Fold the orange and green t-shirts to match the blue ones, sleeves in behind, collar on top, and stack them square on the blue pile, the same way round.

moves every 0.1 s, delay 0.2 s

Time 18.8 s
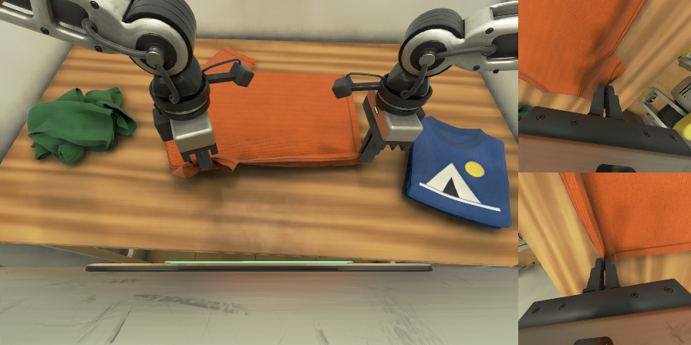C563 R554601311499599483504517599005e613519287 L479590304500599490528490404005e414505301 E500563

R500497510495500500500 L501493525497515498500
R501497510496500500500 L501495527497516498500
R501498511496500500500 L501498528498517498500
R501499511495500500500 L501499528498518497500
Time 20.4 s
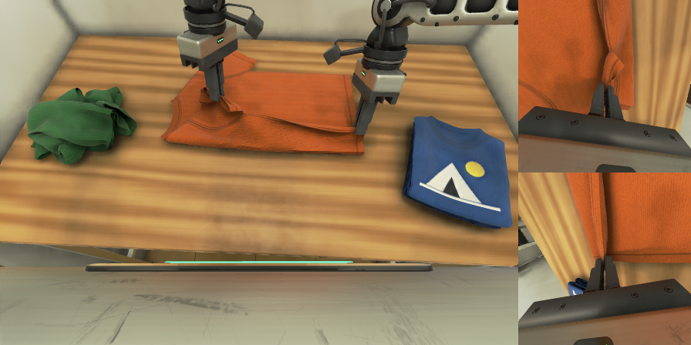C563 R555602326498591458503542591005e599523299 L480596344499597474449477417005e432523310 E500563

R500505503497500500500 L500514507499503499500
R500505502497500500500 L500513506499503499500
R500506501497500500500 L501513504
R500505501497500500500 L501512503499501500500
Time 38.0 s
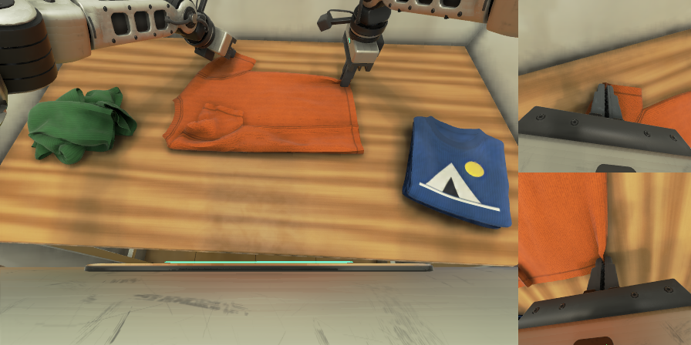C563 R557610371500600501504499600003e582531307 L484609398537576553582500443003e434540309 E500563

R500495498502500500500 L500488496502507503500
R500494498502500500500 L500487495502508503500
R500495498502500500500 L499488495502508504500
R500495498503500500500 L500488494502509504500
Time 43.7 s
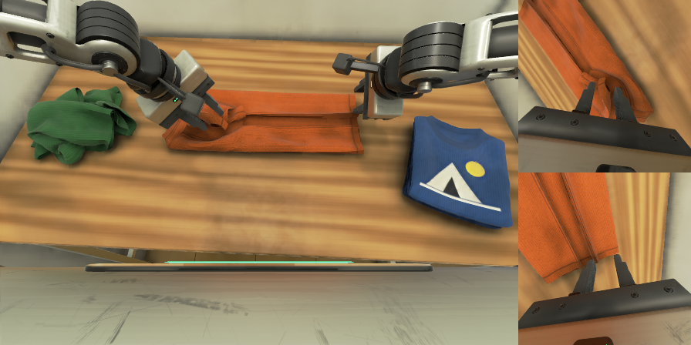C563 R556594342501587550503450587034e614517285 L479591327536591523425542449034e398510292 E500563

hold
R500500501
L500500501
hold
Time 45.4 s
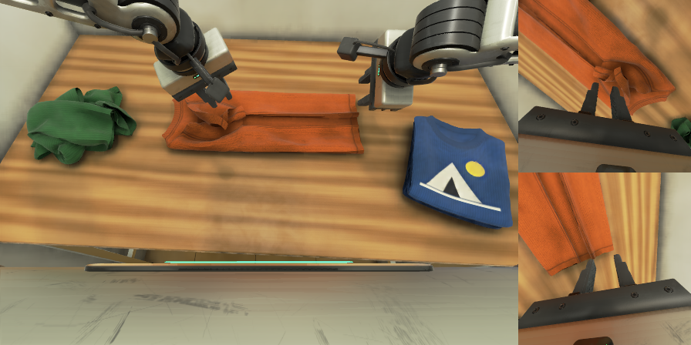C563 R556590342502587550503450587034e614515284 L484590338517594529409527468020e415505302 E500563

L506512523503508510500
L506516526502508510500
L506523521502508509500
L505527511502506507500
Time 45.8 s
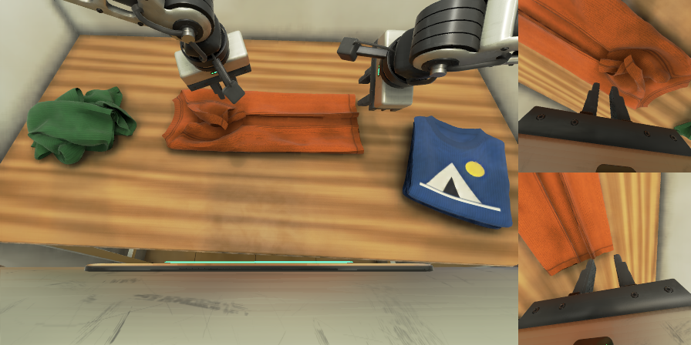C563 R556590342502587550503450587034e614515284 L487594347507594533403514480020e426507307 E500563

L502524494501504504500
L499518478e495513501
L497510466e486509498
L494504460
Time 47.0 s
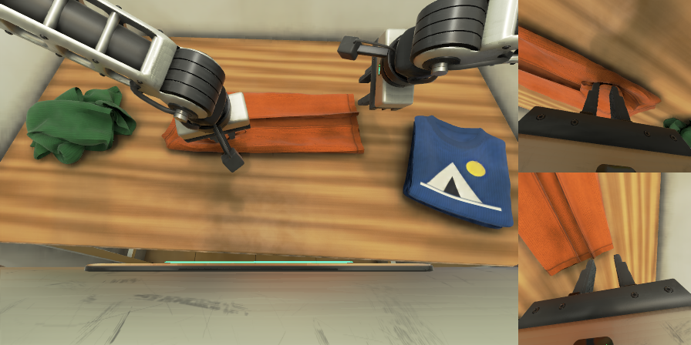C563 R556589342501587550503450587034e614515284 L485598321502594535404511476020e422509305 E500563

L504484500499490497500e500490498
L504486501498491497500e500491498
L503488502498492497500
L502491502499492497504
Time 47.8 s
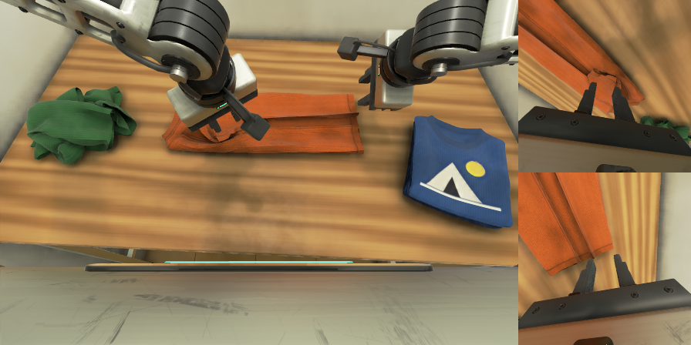C563 R556590342502587550503450587034e614515284 L488586320501595531415517450030e421504304 E500563

L500500500500500500500
L500500500
L500500501500499500500
R500500499500502500500 L500500502500497499500
R500500498500504501500 L501500504500493499500
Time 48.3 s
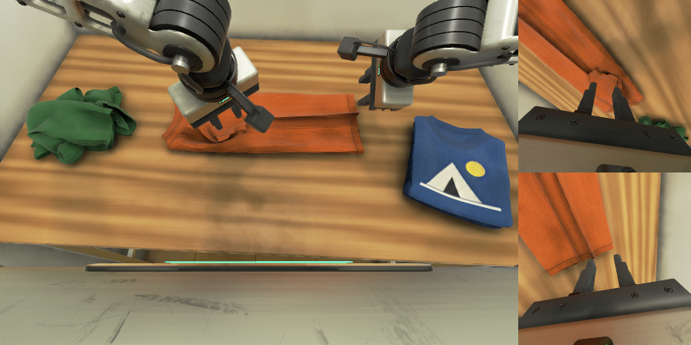C563 R556590342501587550503450587034e614515284 L488585321501595531416518448030e421504304 E500563

R500500498500505502500 L501500505500491498500
R500500498500505503500 L502501505500490498500
R500500497500505503500 L501501506500489498500
R500500496500505503500 L501500506500489498500
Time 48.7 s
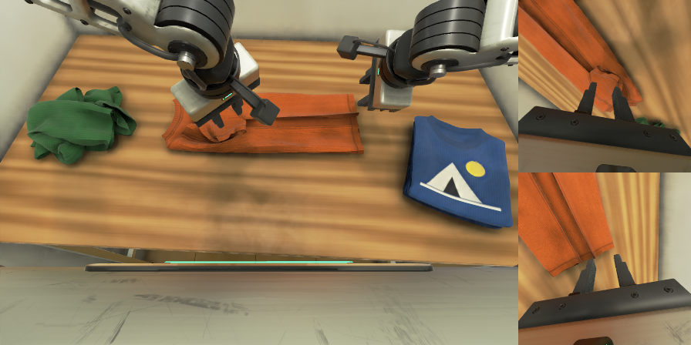C563 R556590341503587550509450586034e614515284 L488585323500595531423520440030e422505304 E500563

R500500497500506503500 L501500507500488497500
R500500497499507503500 L502500507500487497500
R500500497499507503500 L502500508500487497500
R500500496500507503500 L502500508500486497500
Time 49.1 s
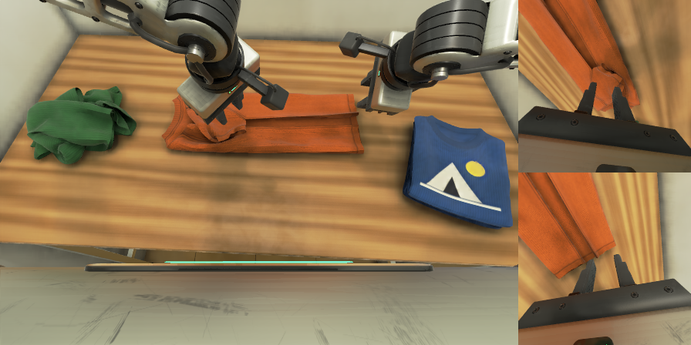C563 R556590340503587549519451585034e615516284 L489585325498595531435522427030e423506305 E500563

R500500496500507503500 L502500508500485497500
R500501496499507504500 L502500508500485497500
R500501496499507504500 L502500509500485497500e506499502
R500500496500508504500 L502500509500484497500
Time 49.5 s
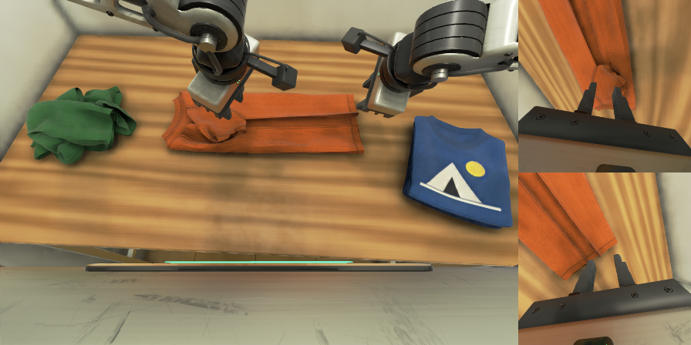C563 R556590338504587548530453583034e615517283 L490585329496595530453525415030e425507306 E500563

R500500496500508504500 L502499509500484497500
R500500496499508504500 L502500509500483497503
R500500496499509504500 L502500510500483496500
R500500495500509504500 L503500509500483496500
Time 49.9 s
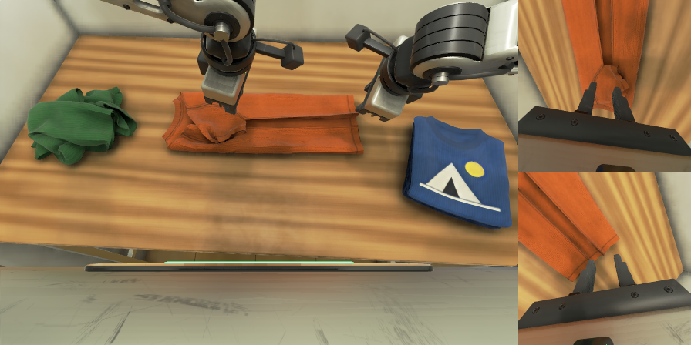C563 R556590336504588547543456579034e616518283 L491586333493596528476526406030e428508307 E500563

R500501495500509504500 L503500510500482496500
R500500495499509505500 L502500510500482496500
R500500496499509505500 L502500510500482497500
R500500496500509504500e501499499 L502500510500482497500
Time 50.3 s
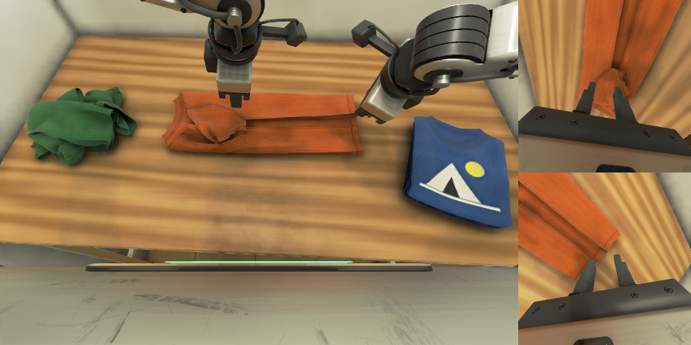C563 R556590334505589546556460572034e616519282 L492586337491596526504527404033e430510308 E500563

R500501495500509504500e500497500 L503500510501481496500
R499500495499508504500e501501499 L502500510501483496500
R500500497499505503500e502501498 L501500506500490498500
R500500499
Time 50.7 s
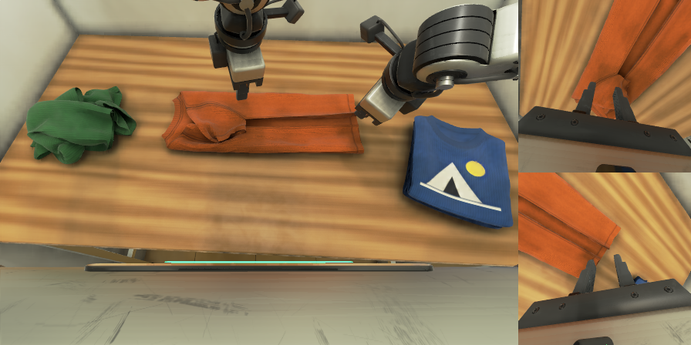C563 R556590332505589545568464564034e617519282 L493586341490597524532526409033e432511309 E500563

L500499500500499500500
L500500500
hold
R500500500500501500500 L500500501500499500500
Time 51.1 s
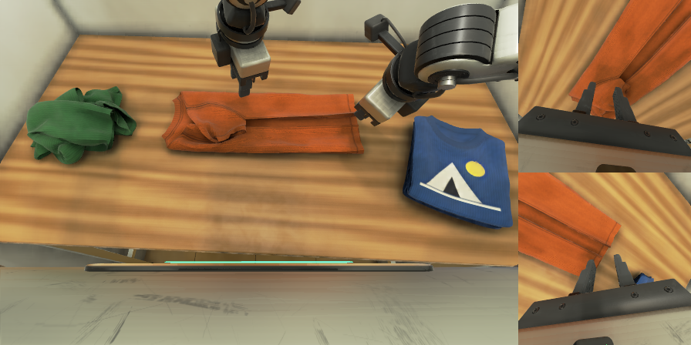C563 R556590332504590544570466563034e617519282 L493585342489597523538525411033e433511309 E500563

R500500498500504502500 L501500505500493498500
R500500496500507504500 L502500508500485497500
R500501495500509504500 L503500510500482496500
R500501495499510504500 L503500510500481496500
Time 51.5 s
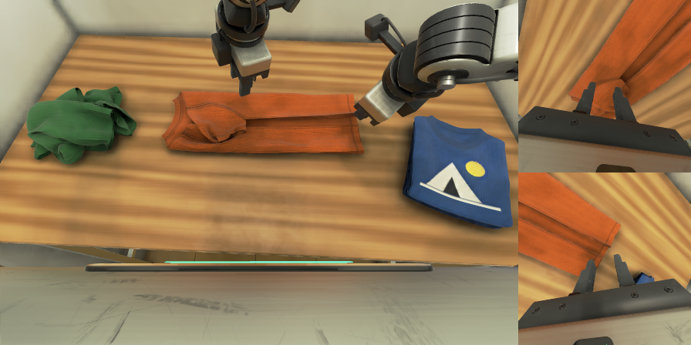C563 R555590331504590544573467560034e617519281 L493585344489597522545525414033e434512309 E500563

R500500496499510505500 L502500510500481496500
R500500496499509505500 L502500510500482496500
R500500495500509504500 L502500510500482496500
R500500495500509504500 L502500510500482496500
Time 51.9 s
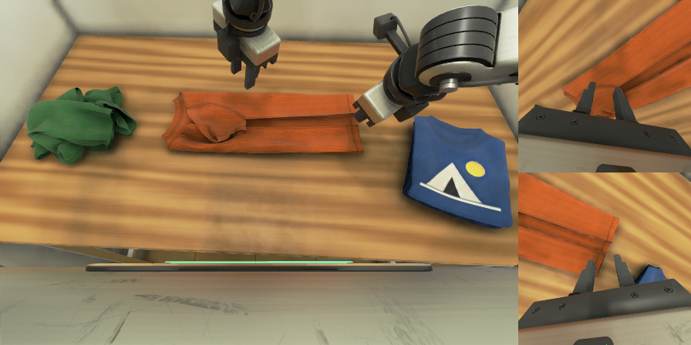C563 R555590329504591542583473549034e618520281 L494585348489598519568521430033e436514310 E500563

R500500495499509504500 L503500510500482497500
R500500496499509504500 L503500510500482497500
R500501496500508505500 L502500510500483496500e507500501
R500501495500508505500 L502500510501483496503
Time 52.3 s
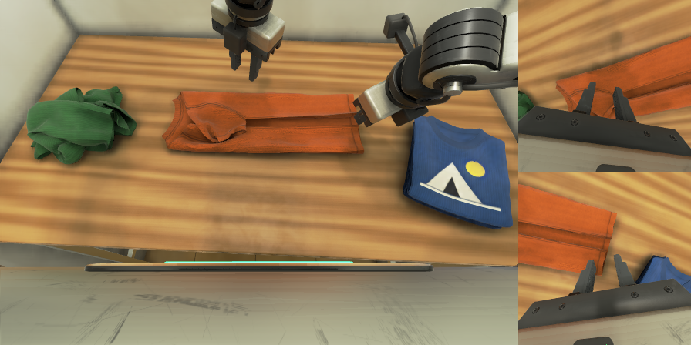C563 R555590327504591541591479537034e618521280 L495585352489598516586517452033e439516311 E500563

R500500495499508504500 L503500509501484497500
R500500496499508503500 L502500509500484497500
R500500496500508504500 L501500509500484497500
R500500496500508504500 L502500508500485497500
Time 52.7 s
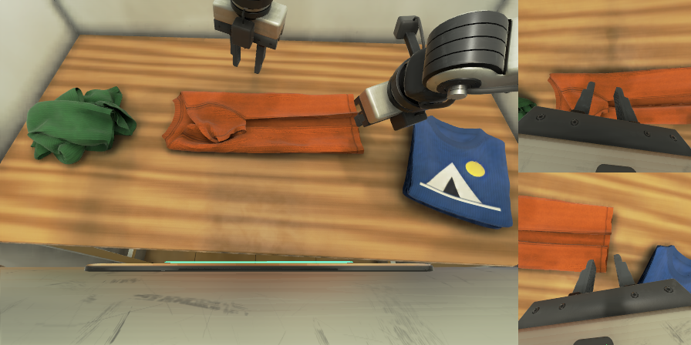C563 R555590325503592540596485526034e619522279 L496585357491599514596512475036e442516311 E500563

R500500496499507504500 L503500508500486497500
R500500497499507503500 L502500508500486497500
R500500497500507503500 L502500507500486497500
R500500496500506503500 L502500507500487497500
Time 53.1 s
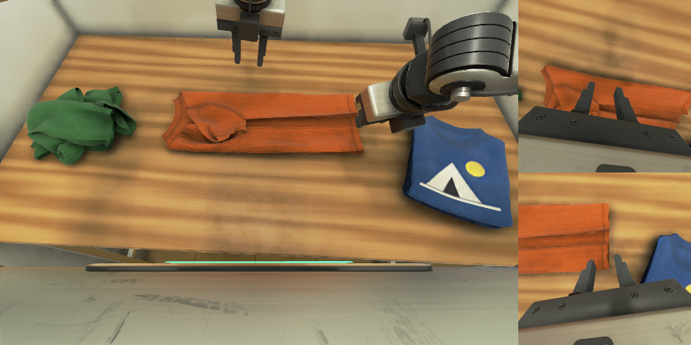C563 R555590324502592539599491515034e620523278 L497585360493599512600508497036e445518311 E500563

R500500496499506503500e500499499 L501500507500488497500
R500501497499506503500e501497499 L501500507500488497500
R500500498500505503500 L501500506500489498500
R500500498500505502500 L502500506500490498500
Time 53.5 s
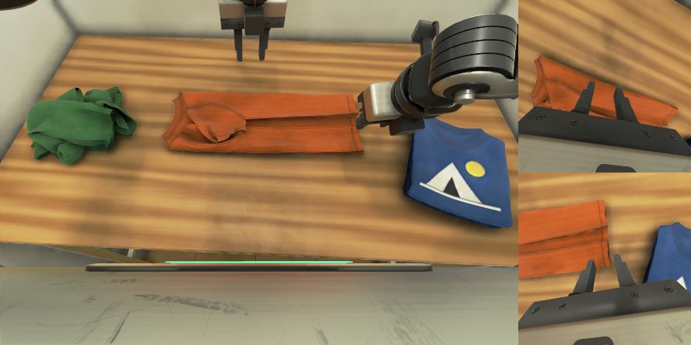C563 R555590322502593538600496505034e620523277 L498585363495599510599503517036e447519311 E500563

R500500498500505502500 L502500505500491498500
R500500498500504502500 L501500504500492498500
L500500503501495499500
R500500499
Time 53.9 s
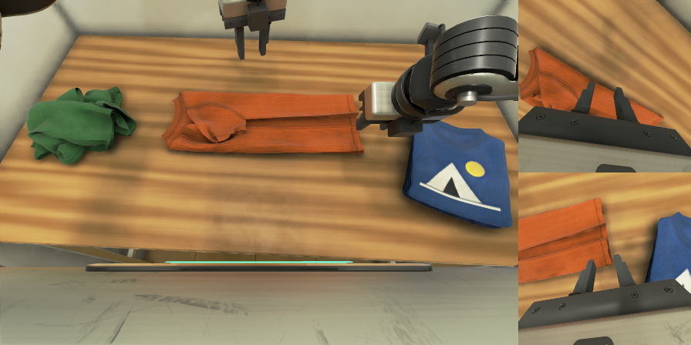C563 R555590321502593538600499497034e621523276 L498586366496599509595500531036e449520311 E500563

L500500500
hold
hold
R499500501 B500500499
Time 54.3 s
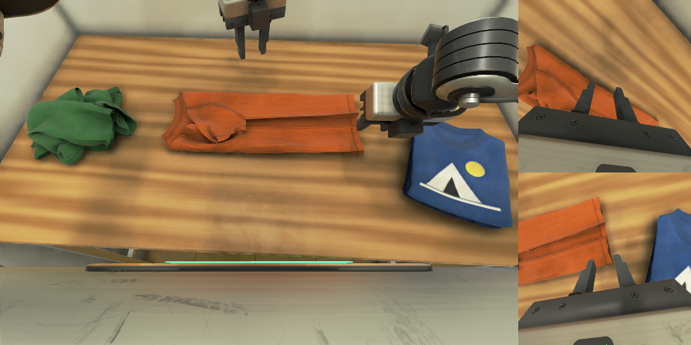C563 R555590321501593538600500497034e621523276 L499586366497599510594500534036e449520311 E500563

R498500501 L501500500 B500500497
R498500501 L503500500499501500500 B500500494
R498500501500499500500 L505500500 B500500492
R497500502 L506500500500501500500 B500500490
R495500503500499500500 L505500500 B500500488
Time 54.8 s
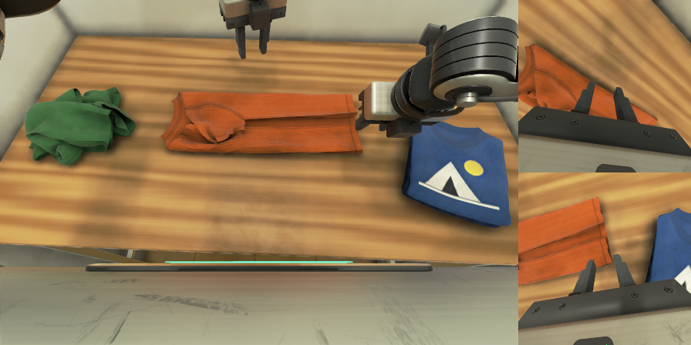C563 R555590321501593538600500497034e621523277 L499585366497599509594500533036e451520311 E500563

R493500504500498500500 L504500500500501500500 B500500486
R492500504500497500500 L504500500 B500500484
R490500505500497500500 L504500500500501500500 B500500483
R489500505500497500500 L504500500 B500500481
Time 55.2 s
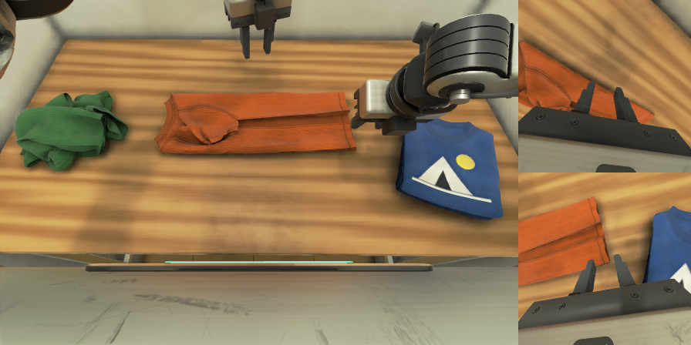C563 R552590323500593538600500499034e619523279 L501585366497599510595500532036e453520312 E500563

R488500506500497500500 L504500500500501500500 B500500480
R487500506500496500500 L504500500 B500500479
R486500506500496500500 L503500500 B500500478
R485500506500496500500 L502500500 B500500477
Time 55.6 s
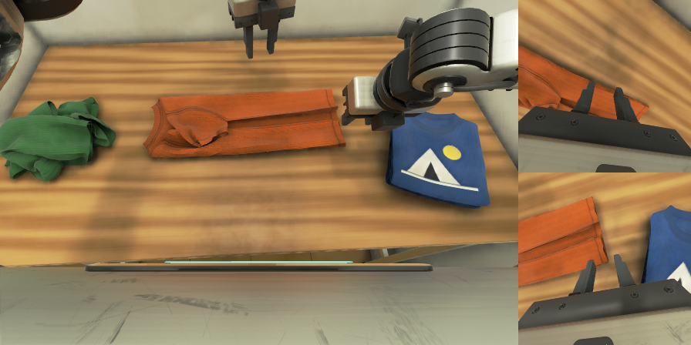C563 R547590325499593538600500504034e615523284 L503585366497599510595500531036e454521311 E500563

R484500506500495501500 L502500500500501500500 B500500477
R484500506500495501500 B500500476
R483500506500495500500e488498512 L501500500 B500500476
R483500506500496500500e485497513 B500500476
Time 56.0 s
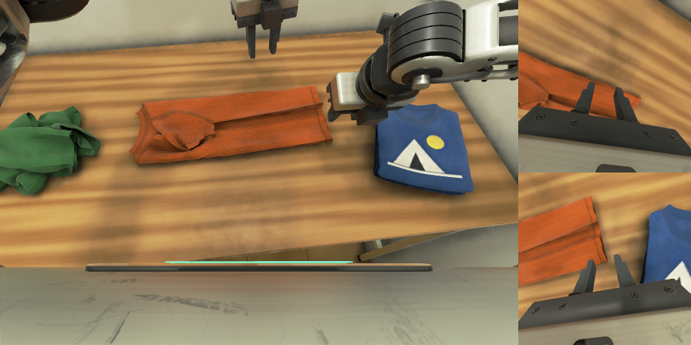C563 R541590328496593538599500511034e611523288 L504585366497599510595500530036e455521311 E500563

R483500506500496500500e486497512 B500500477
R483500505500495500500 L499500500 B500500477
R483500505500495500500 L499500500 B500500478
R483500504500495500500 L498500500 B500500479
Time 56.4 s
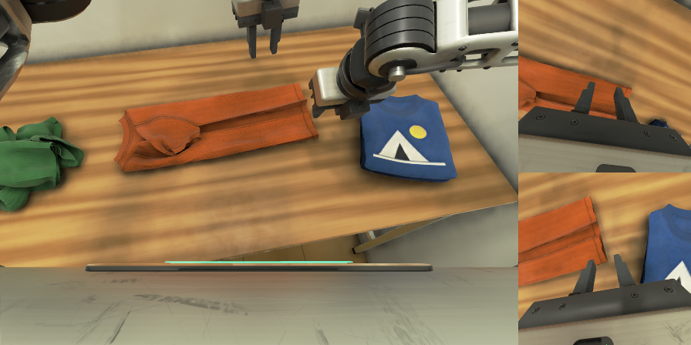C563 R533590330494593537598500517034e605522294 L504585366497599510595500530036e455521311 E500563

R483500504500495500500 L498500500500499500500 B500500481
R484500503500496500500 L497500500 B500500482
R485500503500496500500 L497500500 B500500483
R486500503500496500500 L497500500 B500500485
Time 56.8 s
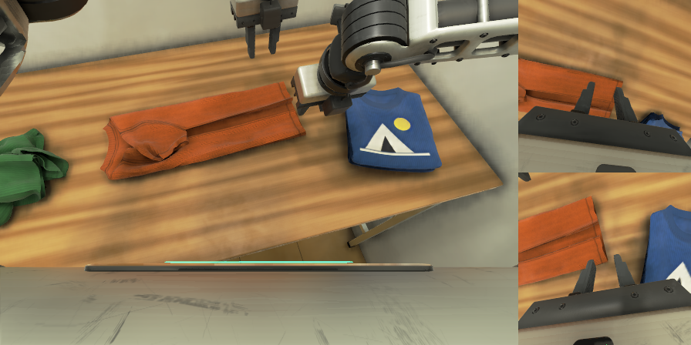C563 R526590332491593536597500525034e600523298 L504585366497599510595500531036e454521311 E500563

R488500503500497500500 L497500500500499500500 B500500487
R489500502500497500500 L496500500 B500500489
R490500501 L496500500 B500500491
R491500501500498500500 L495500500500499500500 B500500493
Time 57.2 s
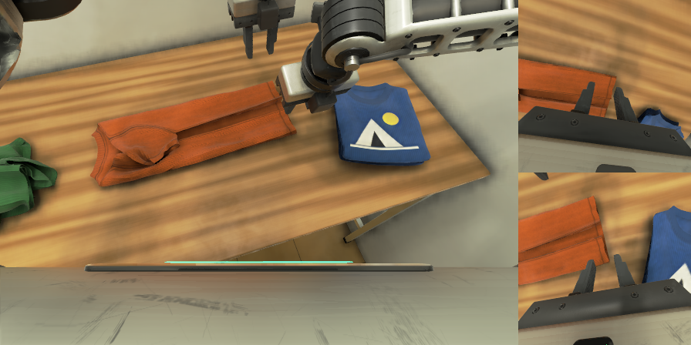C563 R520590333489593536595500530034e595523301 L502585366497599510595500532036e453521311 E500563

R493500501500498500500 L495500500 B500500495
R494500501500498501500 L495500500500499500500
R495500500 L495500500500499500500
R497500500500499500500 L495500500500499500500
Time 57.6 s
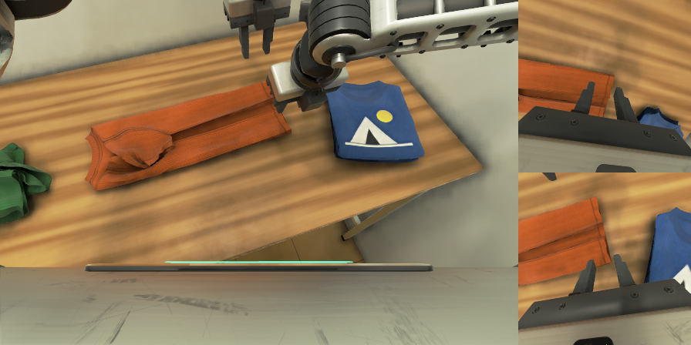C563 R517590334488593535594500533034e593523303 L500585366497599510595500533036e450520311 E500563

R498500500 L497500500
hold
hold
R500501500 L500501500
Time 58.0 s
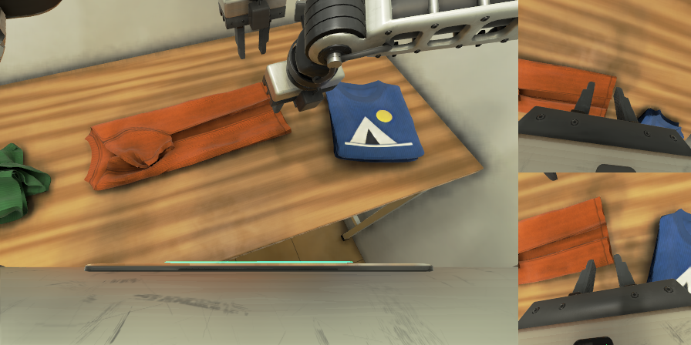C563 R515590334487593535594500534034e592524303 L499585366497599510594500534036e449520311 E500563

R500504500 L503505500
R501507500 L505509500
R501510500499500499500 L507513500
R502512500 L507515500
R501514499499500500500 L508517500
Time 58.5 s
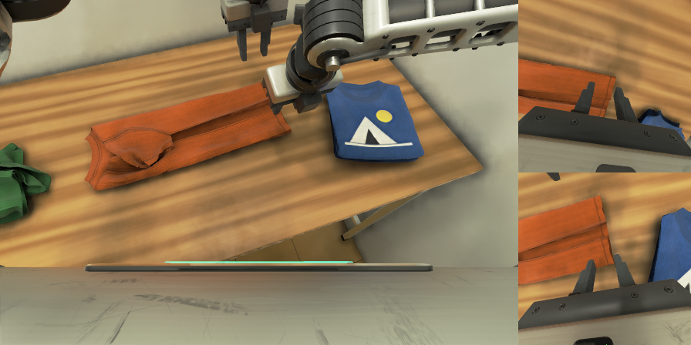C563 R516593334487593535594500534034e592525303 L500588366497599509594500534036e451522311 E500563

R502515499499500500500 L508519500
R501515500499500499500 L506520501
R500515500499500499500 L504520501
R500515500 L503519500
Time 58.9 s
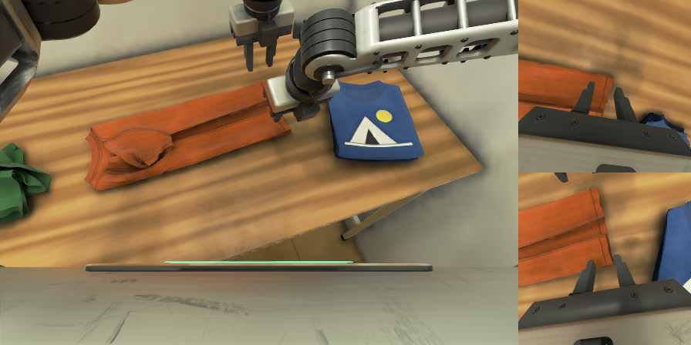C563 R516599333488593534594500534034e591528303 L503596366497599509594500534036e456527311 E500563

R501515500 L502519499
R501514500 L500518500
R500513500 L500518500
R500511500 L500515501
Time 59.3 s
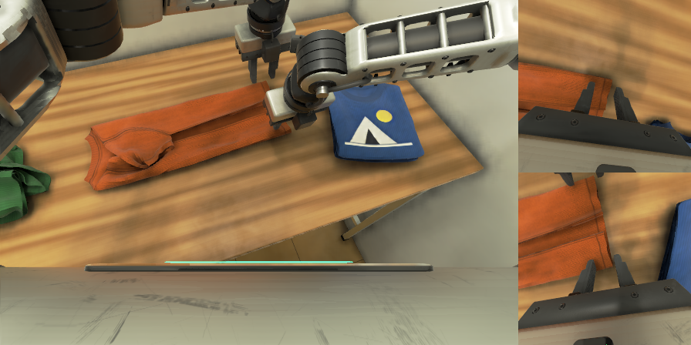C563 R516605333489594533594499534034e590532304 L504604366496600509594500534036e458532310 E500563

R500509499 L500512500
R500505500 L500506500
hold
L500504500
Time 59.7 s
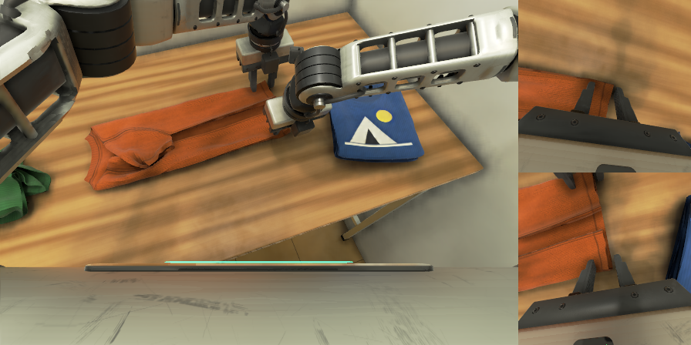C563 R516609334488594533594500534034e590534304 L504609367496599510594500534036e460535310 E500563

hold
R501504500499500499500
R501505500498500501500 L500504500499500502500
R500505500497500505500e506500497 L500505500498500505500
R501505500498500506500 L500505500498500506500
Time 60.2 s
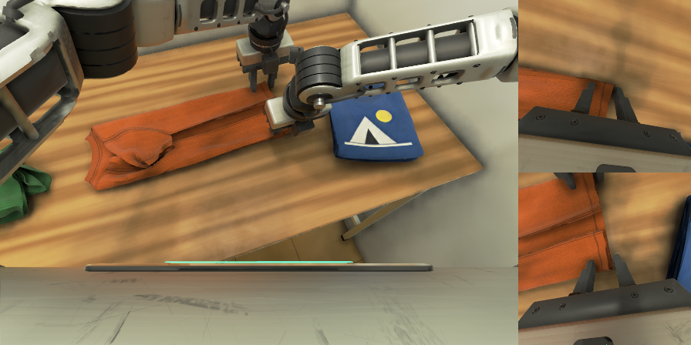C563 R516609334487594532594501534034e590534303 L504609367495599509594502534036e461535310 E500563

R501504500499500503496 L500504500499500503494
R499504499 L499504500
R498504499499500499492 L498503499500500499494
R498504499499500499494 L497504499500499499494
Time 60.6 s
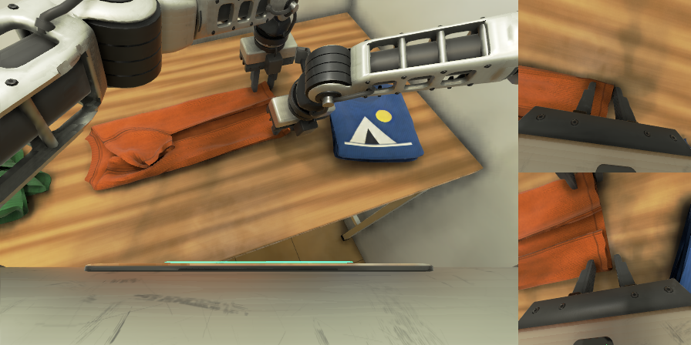C563 R516609334482593531594507534029e593534302 L504610367489599508594507534030e466536308 E500563

R498504499500500499493 L497504499500499500493
R499504499 L498504499500500500500
R499504499 L498504500
R498504499499500499497 L497504499499500499497
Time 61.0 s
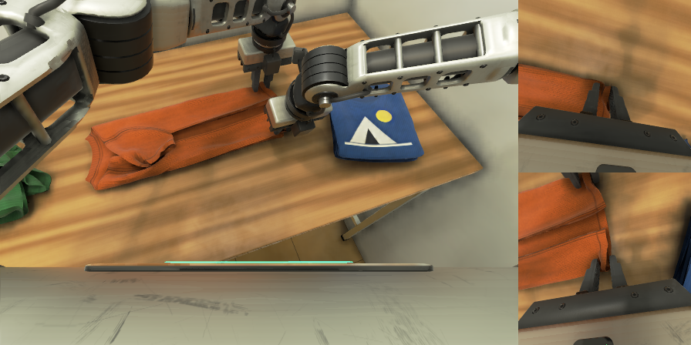C563 R515609333482593531594507534019e592534303 L503610366489599508594507534019e464536309 E500563

R497504498499500499491 L497504499499500500490
L497504499500500500495
R498504499 L497504499
R497504498499500500497 L496504499500500500495
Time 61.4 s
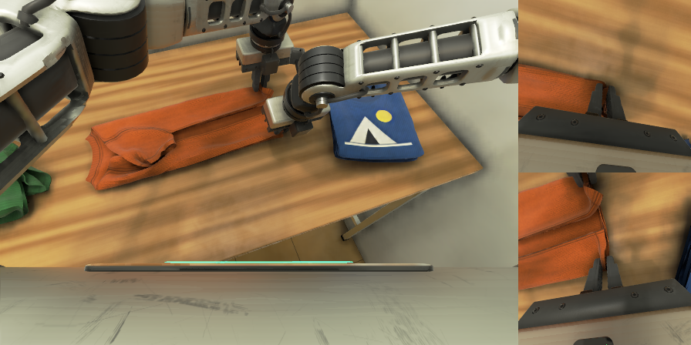C563 R514609333483594531594506534010e591534303 L502610366490599508594507534012e462535309 E500563

L496504499
R499504499 L497504499
hold
hold
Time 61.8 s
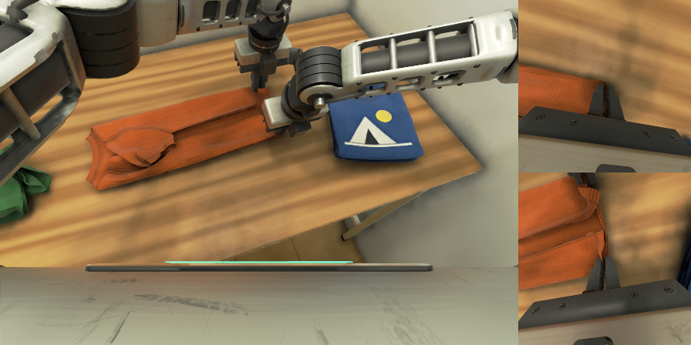C563 R513609333482594531594507534006e590535304 L501609365490599508594507534007e461535310 E500563

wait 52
R501500499500500498500 L499499500500500499500
R502494499501500496500 L500494500501500497500
R502489500501500495495 L501489501501500495500
R503485501501500495500 L503485502502500495490
R505483502502500495500 L505483502502500495500
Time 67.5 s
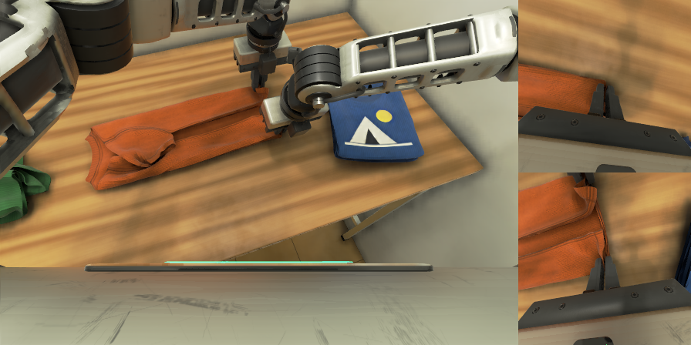C563 R514607332486594531594503534005e589533304 L502608365493599509594504534005e457533310 E500563

R506483502502500494500 L506482502502500494500
R506482502502500494500 L506482502502500493500
R507482503502500493500 L508482503502500493500
R509482503502500493500 L510482504502500494500
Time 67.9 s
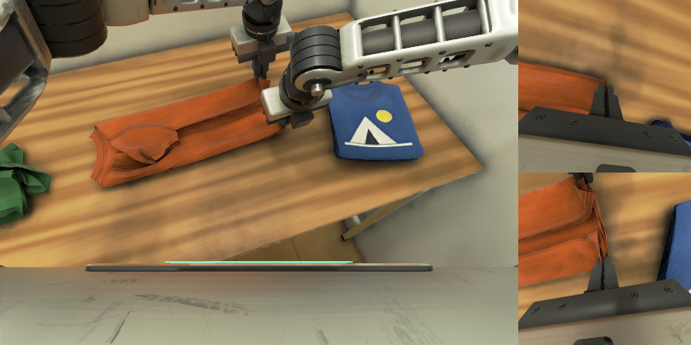C563 R516600333494594534594494534002e588528305 L504600366501599512594495534004e451528311 E500563

R511482504502500493500e500484500 L511482504502500493500
R513482504502500493500e501483499 L512482504502500493500
R515482505503500492500e500485499 L514482505502499493500
R516483506503500492500e504486498 L517483505503500493500
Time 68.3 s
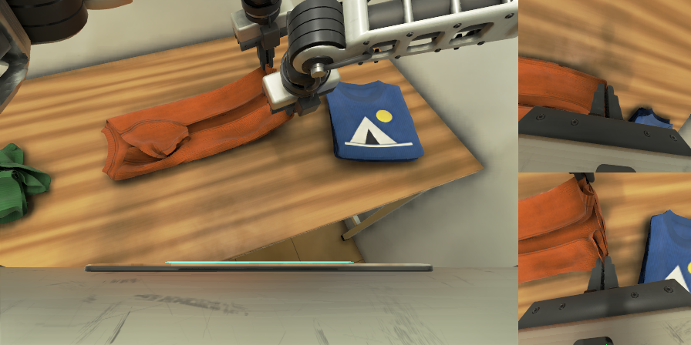C563 R520591335503593537593484533002e588520305 L508592368511598515593484533004e449525311 E500563

R516485506502500493500e505487497 L517484506503500493500
R517486506502500493500 L517486506503500493500
R517487506503500493500 L516487506503500493500
R516488505503500493500 L517488506503499493500
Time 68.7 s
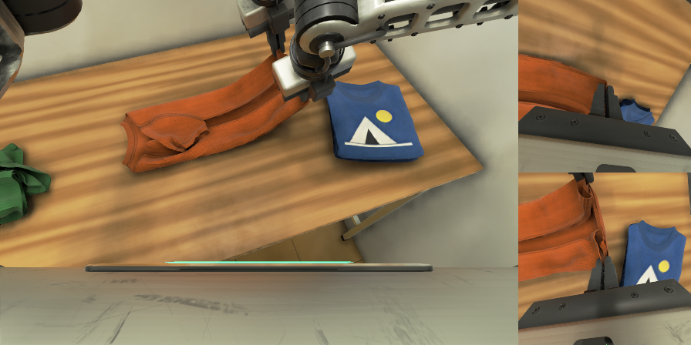C563 R527584337513591540590473533002e589515304 L515585370521596518591474533004e450523311 E500563

R516489505503500493500 L517490506504499493500
R517491506503500494500 L517491506504499494500
R516493506502500494500 L516492505504499494500
R516494505502500494500 L515493505504499495500
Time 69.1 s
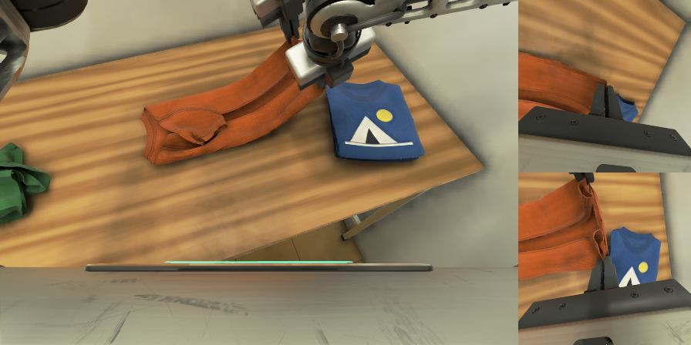C563 R534579339521587544587463532002e591512302 L522580372530592523587463532004e452523311 E500563

R514494505502500495500 L513495505503500495500
R512495504502500496500 L512496505503500496500
R511496504502500496500 L511497504503500497500
R507498502 L507498502
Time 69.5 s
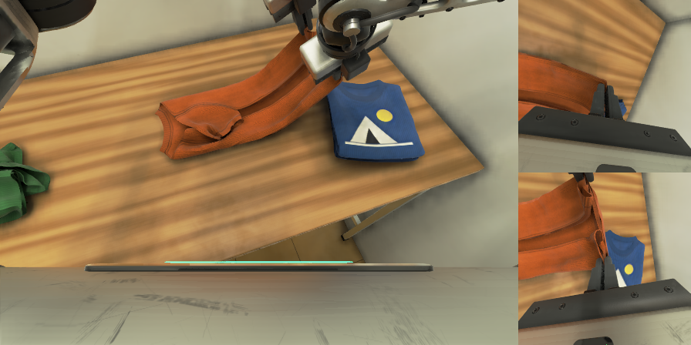C563 R540576342528584547584455530002e593510301 L528577375537589528584455531004e455523311 E500563

L502499501500499499500
hold
hold
hold
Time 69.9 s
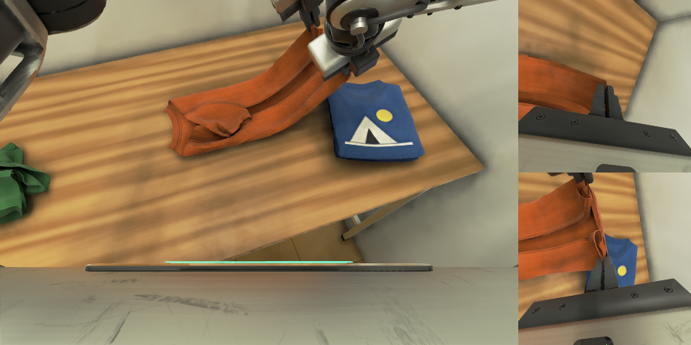C563 R543576342530582548583452530002e594510300 L531576375538587530583453531004e456523311 E500563

R494497498 L494497498
R488494496499500501500 L488494496499501500500
R483492495 L483492496
R482492495498501501500 L482492495499501500500
